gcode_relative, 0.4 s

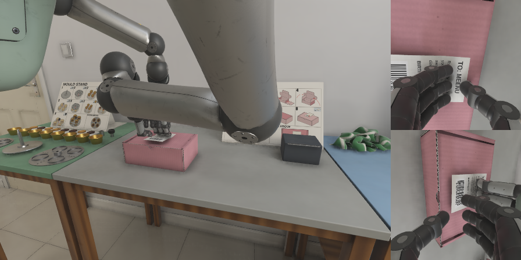R 499 51 932, 58 10 -81, 80 14 59, 17, tips 0 -18 145, 23 16 147, 0 16 146, -23 16 146. L 623 69 884, 11 0 -99, 99 7 11, 10, tips 0 15 145, 23 -13 147, 0 -13 147, -23 -13 147. Base. Camera -15 -313 1121, 88 35 -31, 36 -93 -2

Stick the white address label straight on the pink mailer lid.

T1 G91 G1 X26.6 Y-90.2 Z22.9 A0.0 B0.0 C0.0 S47.9
T1 M100 (thumb) 0.0 -13.3 0.1
T1 M100 (index) 0.0 13.8 0.0
T1 M100 (middle) 0.0 14.5 0.0
T1 M100 (ring) 0.0 13.8 0.0
T2 G91 G1 X-9.7 Y-1.9 Z14.8 A0.0 B0.0 C0.0 S14.6
T2 M100 (ring) 0.0 1.8 -0.5
